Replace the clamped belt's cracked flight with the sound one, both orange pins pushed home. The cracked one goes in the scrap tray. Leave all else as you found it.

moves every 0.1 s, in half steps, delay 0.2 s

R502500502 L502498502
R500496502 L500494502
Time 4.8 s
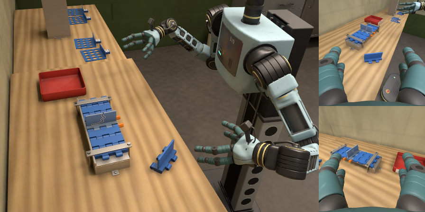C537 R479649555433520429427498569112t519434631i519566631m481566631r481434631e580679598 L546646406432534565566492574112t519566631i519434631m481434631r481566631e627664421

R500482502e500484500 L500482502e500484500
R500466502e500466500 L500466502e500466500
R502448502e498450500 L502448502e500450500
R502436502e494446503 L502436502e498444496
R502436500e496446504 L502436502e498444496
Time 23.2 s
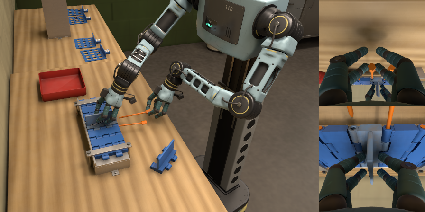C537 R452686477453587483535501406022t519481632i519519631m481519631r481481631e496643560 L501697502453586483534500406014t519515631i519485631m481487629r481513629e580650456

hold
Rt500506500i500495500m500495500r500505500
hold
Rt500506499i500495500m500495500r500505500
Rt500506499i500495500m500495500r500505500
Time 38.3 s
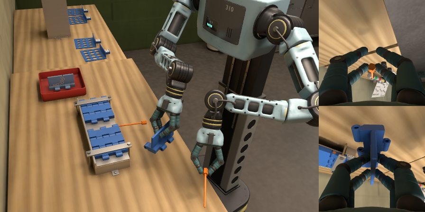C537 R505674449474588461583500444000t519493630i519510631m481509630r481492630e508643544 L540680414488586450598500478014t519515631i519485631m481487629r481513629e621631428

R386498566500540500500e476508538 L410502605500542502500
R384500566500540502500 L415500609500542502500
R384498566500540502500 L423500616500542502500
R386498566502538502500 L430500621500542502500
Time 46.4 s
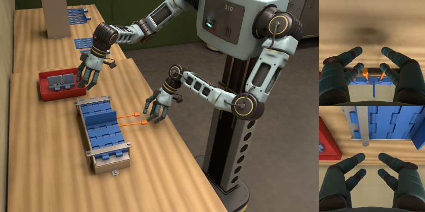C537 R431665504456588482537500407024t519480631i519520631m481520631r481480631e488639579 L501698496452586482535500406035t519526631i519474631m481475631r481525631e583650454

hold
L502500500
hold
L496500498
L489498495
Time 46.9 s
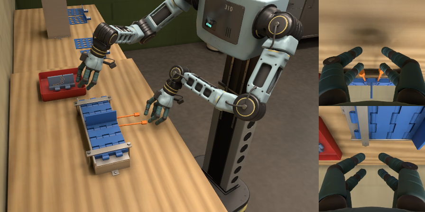C537 R431665504456588482537500407024t519480631i519520631m481520631r481480631e488639579 L501698495453586482535500406035t519526631i519474631m481475631r481525631e583650453

L481498492500500498500
L475496491
L471494489
L465492486
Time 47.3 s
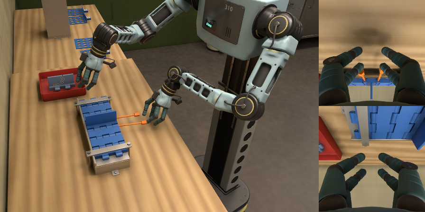C537 R431665504456588482537500407024t519480631i519520631m481520631r481480631e488639579 L498698494454587482535500406035t519526631i519474631m481475631r481525631e581649454

L459492485r500501501
L450492482
L444494480
L438496477
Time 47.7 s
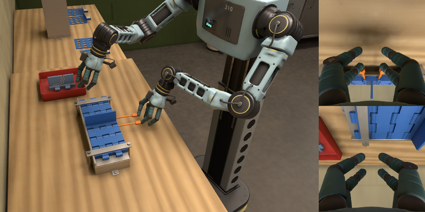C537 R431665504456588482537500407024t519480631i519520631m481520631r481480631e488639579 L491697492454587482535500406035t519526631i519474631m481475631r481526631e577648455

L438498477
L442498477
L454498481
L467498486
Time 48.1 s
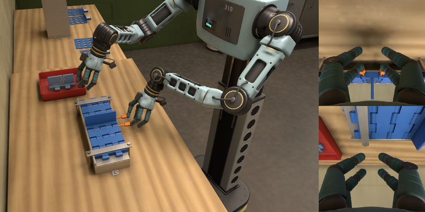C537 R431665504456588482537500407024t519480631i519520631m481520631r481480631e489639579 L480697488454587482535500406035t519526631i519474631m481475631r481526632e571645457

L481498492
hold
Lr500500499
hold
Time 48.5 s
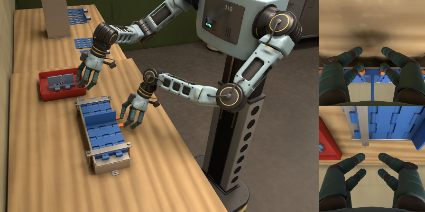C537 R432665504456588482537500407024t519480631i519520631m481520631r481480631e489639579 L476697486454587482536500407035t519526631i519474631m481475631r481526632e568644458

Lm500499501
hold
hold
hold
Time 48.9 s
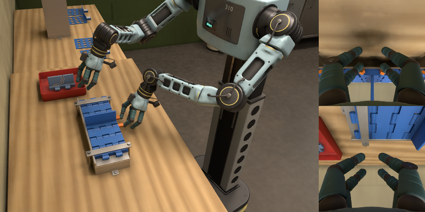C537 R431665504456588482537500407024t519480631i519520631m481520631r481480631e489639579 L476697486454587482536500407035t519526631i519474631m481475631r481526631e568644458

Lm500499500
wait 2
Rt500497500i500503500m500503500r500497499 L514492504t500502500i500498500m500496500r500502501e505498489
Rt500485500i500515500m500515500r500485499 L527484507t500514500i500486500m500483500r500515501
Rt500480500i500520500m500520500r500480500 L543458511t500517500i500483500m500478499r500522500
Rt500484500 L551428510m500485500r500515500
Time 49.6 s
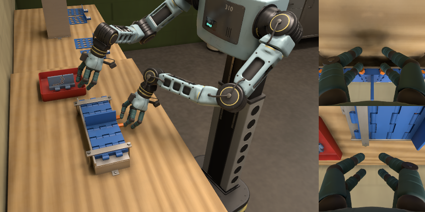C537 R431665504456588482537500407033t519475631i519524631m481524631r481476631e488639579 L477696487454587482536500407042t519530631i519471632m481470631r481529631e569644457

Rr500490500 L548404505m500494499r500507499
L540394500r500501500
L528408497m500501500
L521430496r500499500
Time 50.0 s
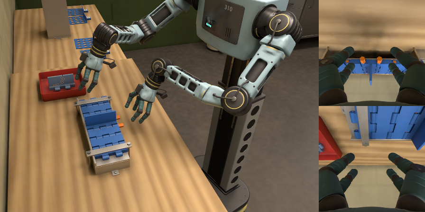C537 R431665504456588482537500407064t519460631i519540631m481540631r481460631e488639579 L485682488453587483535500406069t519543631i519458631m481456631r481544631e571643452

L512458499
hold
L504492500
hold
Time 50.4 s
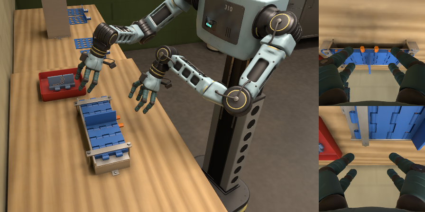C537 R431665504456588482537500407065t519460631i519540631m481540631r481460631e488639579 L487673488454587482535500406069t519543631i519457631m481457631r481543631e571641450

hold
hold
hold
hold
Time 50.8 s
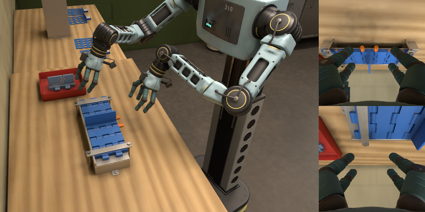C537 R431665504456588482537500407065t519460631i519540631m481540631r481460631e489639579 L487673487454587482535500406069t519543631i519457631m481457631r481543631e571641450

hold
hold
hold
hold
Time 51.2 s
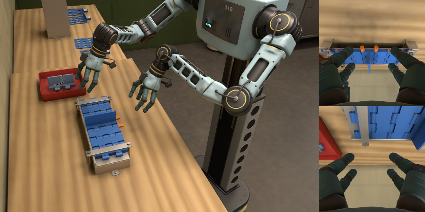C537 R431665504456588482537500407065t519460631i519540631m481540631r481460631e489639579 L487673488454587482535500406069t519543631i519457631m481457631r481543631e571641450

done
